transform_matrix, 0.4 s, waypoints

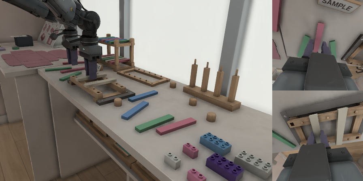R 230 40 49, 0 0 -100, 0 -100 0, 21. L 258 297 47, 0 0 -100, 4 -100 0, 31. Base. Camera -133 -715 308, 58 73 -36, 79 -61 2
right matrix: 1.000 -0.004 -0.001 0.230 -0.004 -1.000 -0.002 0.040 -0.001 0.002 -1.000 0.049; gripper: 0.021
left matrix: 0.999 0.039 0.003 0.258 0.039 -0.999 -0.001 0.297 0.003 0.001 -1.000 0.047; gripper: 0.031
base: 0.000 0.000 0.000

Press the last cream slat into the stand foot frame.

right matrix: 1.000 -0.003 0.000 0.231 -0.003 -1.000 -0.002 0.040 0.000 0.002 -1.000 0.039; gripper: 0.000
left matrix: 0.999 0.039 0.002 0.258 0.039 -0.999 -0.001 0.297 0.002 0.001 -1.000 0.047
